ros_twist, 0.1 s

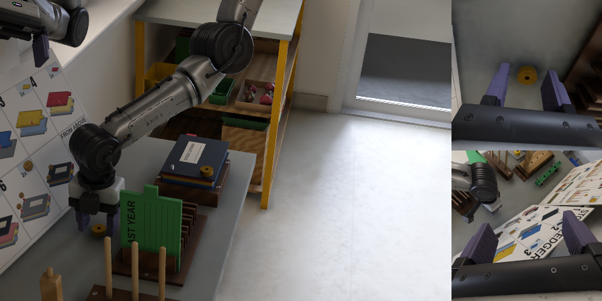R 434 -201 337, 71 42 -57, 68 -61 40, 94. L 498 -29 25, 0 0 -100, 0 100 0, 48. Base. Camera 1425 349 794, -85 -13 -51, -19 98 7

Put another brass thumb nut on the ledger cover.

right_twist: {linear: {x: 0.000, y: 0.000, z: 0.000}, angular: {x: 0.00, y: 0.00, z: 0.00}}
right_gripper: {position: 0.094}
left_twist: {linear: {x: -0.002, y: 0.000, z: -0.035}, angular: {x: 0.00, y: 0.00, z: 0.00}}
left_gripper: {position: 0.044}
cmd_vel: {linear: {x: 0.000, y: 0.000}, angular: {z: 0.00}}
